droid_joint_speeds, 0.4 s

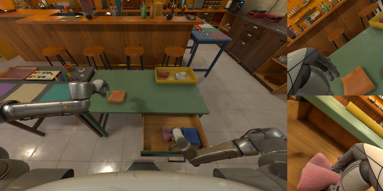R joints 29 53 -107 107 -33 -68 126, 384 -232 707, 15 0 -99, 99 -1 15, 16, tips 15 32 135, 25 64 135, 6 64 135, -11 63 132. L joints 44 73 -69 137 15 -70 89, 560 253 1033, 18 -1 -98, -98 1 -18, 42, tips 14 -22 134, 25 -79 135, 7 -80 135, -11 -80 131. Torso joints 822. Base. Head 0 50. Camera 131 0 1516, 64 0 -77, 0 -100 0

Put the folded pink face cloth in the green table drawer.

[0.05, 0.01, -0.04, 0.02, 0.09, 0.03, 0.00, 0.82, 0.000, -0.003, -0.002, -0.002, 0.016, 0.000, 0.000, 0.016, -0.001, 0.000, 0.012, -0.001, 0.00, 0.00, 0.00, 0.00, 0.00, 0.00, 0.00, 0.59, 0.000, 0.000, 0.000, 0.000, 0.000, 0.000, 0.000, 0.000, 0.000, 0.000, 0.000, 0.000, 0.000, 0.000, 0.000, 0.000, 0.00, 0.00]
